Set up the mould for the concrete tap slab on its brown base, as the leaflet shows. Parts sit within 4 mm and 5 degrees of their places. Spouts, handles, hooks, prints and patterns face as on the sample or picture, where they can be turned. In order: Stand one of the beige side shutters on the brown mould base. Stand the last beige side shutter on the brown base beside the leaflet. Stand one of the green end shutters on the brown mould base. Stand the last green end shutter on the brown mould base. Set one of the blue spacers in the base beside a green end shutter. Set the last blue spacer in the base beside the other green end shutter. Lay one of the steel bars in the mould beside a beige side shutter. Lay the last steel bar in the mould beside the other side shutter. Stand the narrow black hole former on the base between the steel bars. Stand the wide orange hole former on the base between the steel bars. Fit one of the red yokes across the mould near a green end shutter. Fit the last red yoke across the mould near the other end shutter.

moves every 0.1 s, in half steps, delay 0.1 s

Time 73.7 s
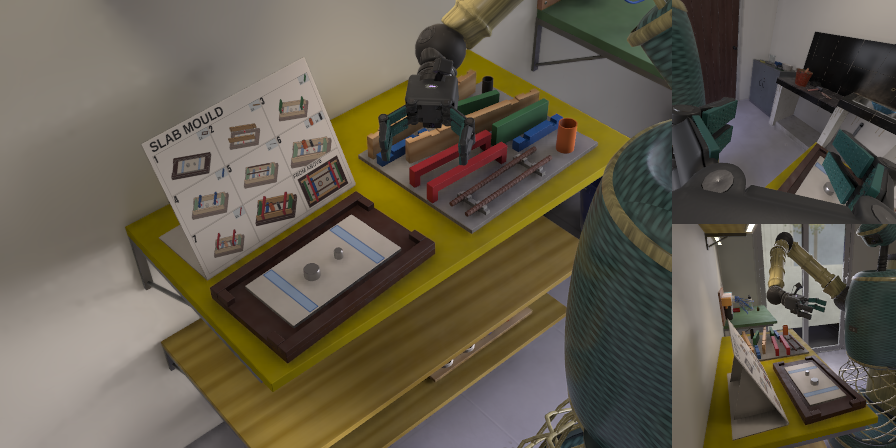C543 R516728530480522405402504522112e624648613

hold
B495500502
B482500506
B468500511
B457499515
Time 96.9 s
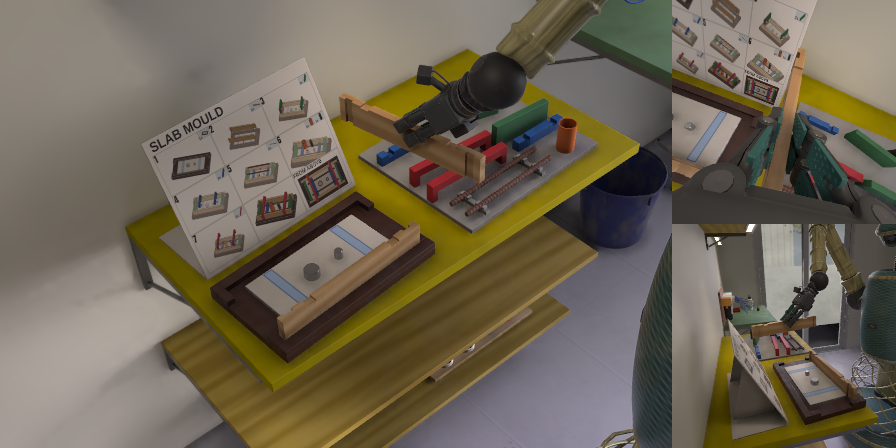C543 R513742563444570544561499579015e634623562

R465504467500460500500
R464504469500460500500
R461504472499460502500
R459504475499460502500
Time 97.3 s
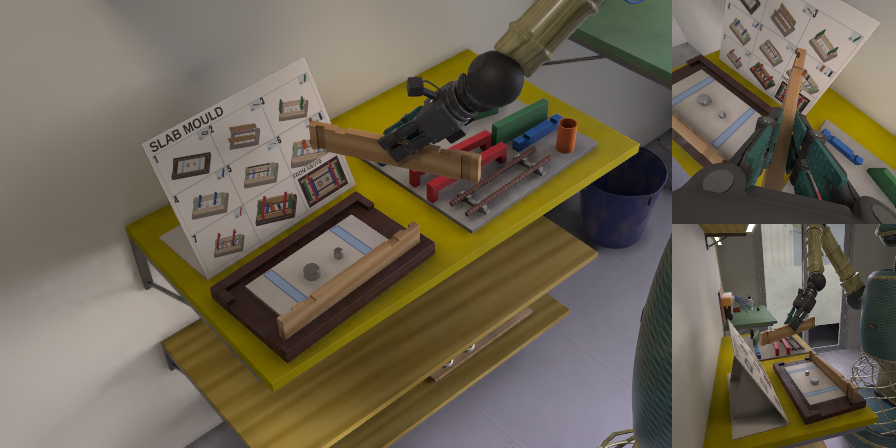C543 R506743556434571525534499594015e634627569

R459506475500462500500
R454506473500462500500
R452506476500460500500
R450510478500460500500
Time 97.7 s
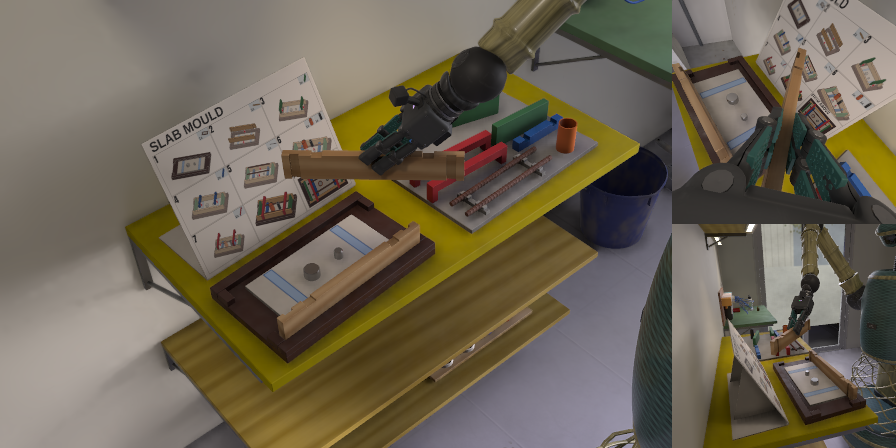C543 R496744550430571503504500600015e627627566

R449510479502460501500
R446512480502462501500
R445514481500462500500
R444518483500460500500
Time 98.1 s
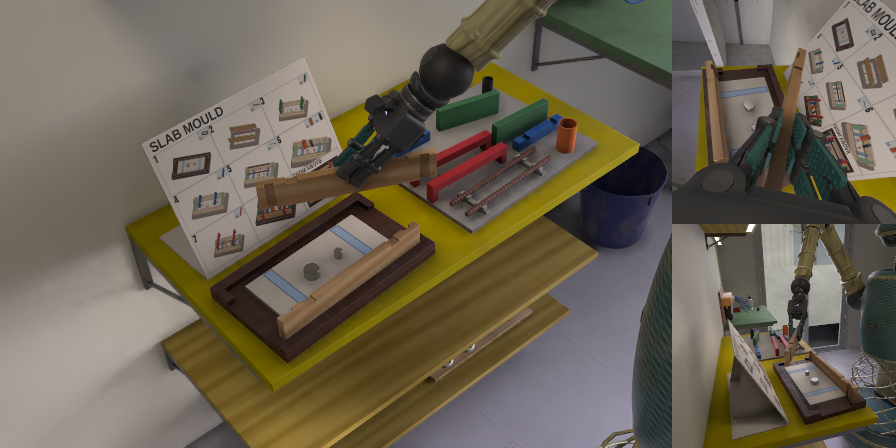C543 R484747545432571482473499596015e610625552

R444522485500460500500
R443526490500462500500
R445532490500466500500
R450536491502470501500
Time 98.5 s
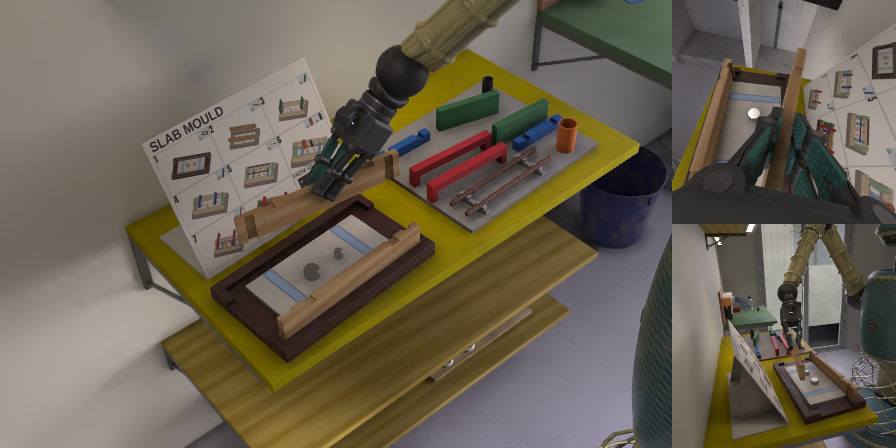C543 R472753541442572462445500584015e593633550

R461540496502478501500
R473540498499486502500
R486532498499492502500
R494520500
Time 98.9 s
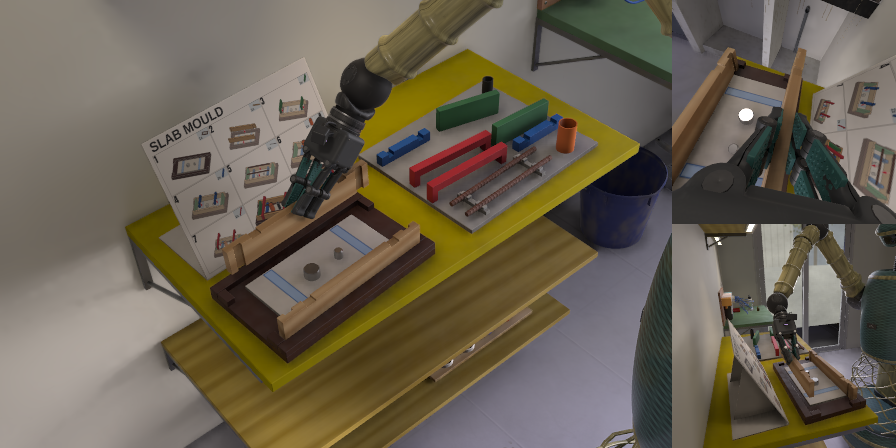C543 R464762540448571453433500574015e584642555

hold
R501500498
hold
hold
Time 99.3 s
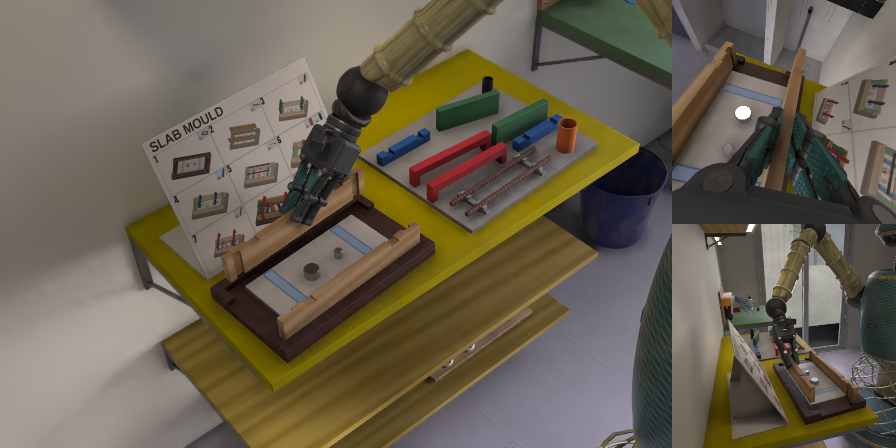C543 R463764540448571453433500574015e584643555

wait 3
R498516499
R498532499
R498532499
R500518500
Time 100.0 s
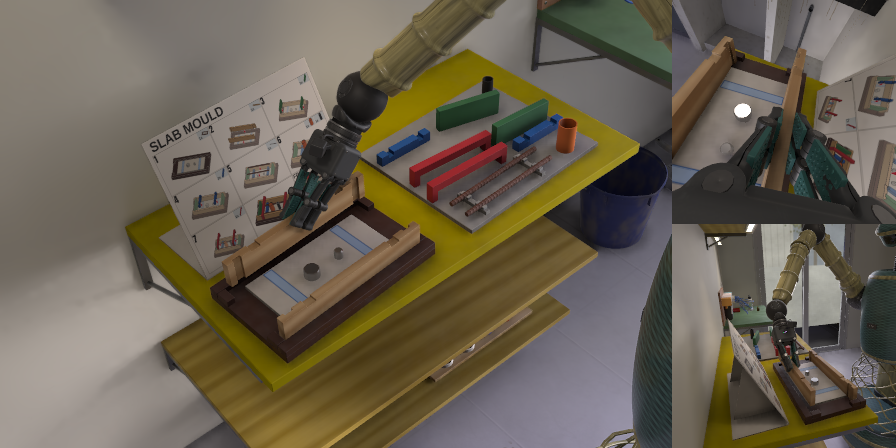C543 R463768540448571453433500574015e582646558

R501508498
R498506499
R494506500
R492502501
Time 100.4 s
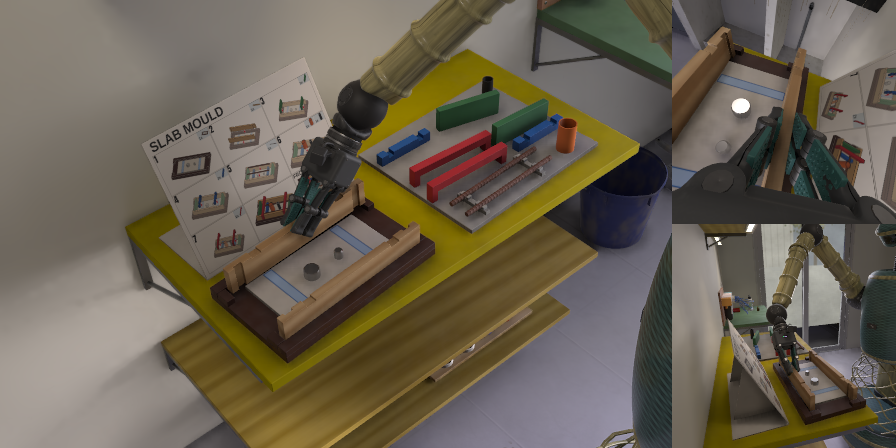C543 R463771540448571453433500574015e581648558

R494504500
R497506500
R500506500
R500504500
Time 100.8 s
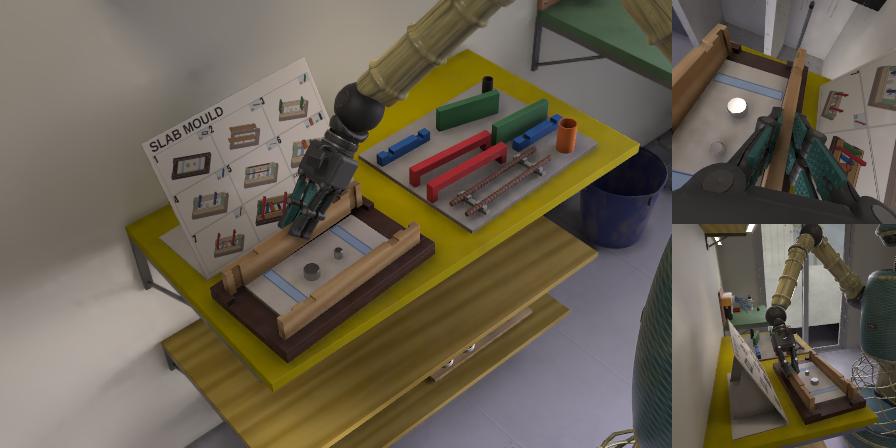C543 R462772540448571453433500574015e580649559

R500502500
R503502500499500502500
R503502500
R502504501
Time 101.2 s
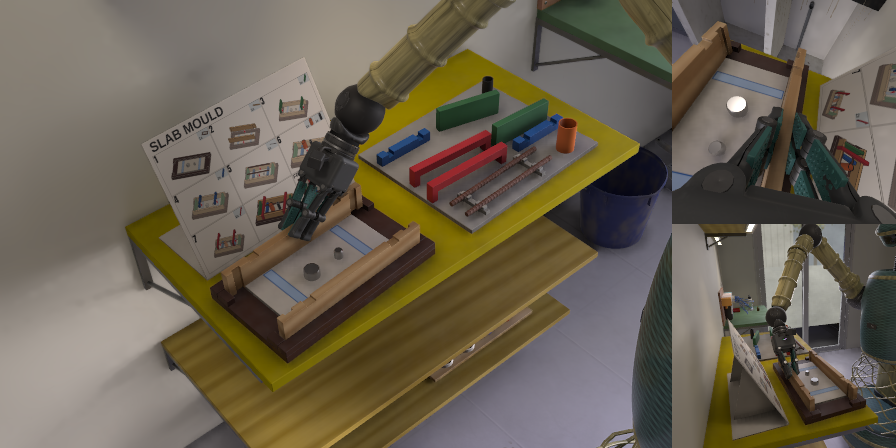C543 R462773540448571453433500574015e580649560

hold
hold
hold
R500500500500500500510
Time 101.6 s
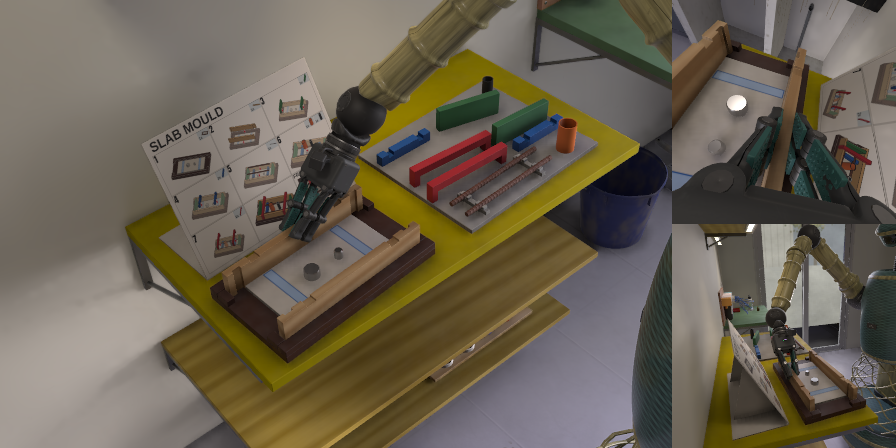C543 R462773540448570452433500574015e580650561

R500500500500500500509
hold
hold
hold
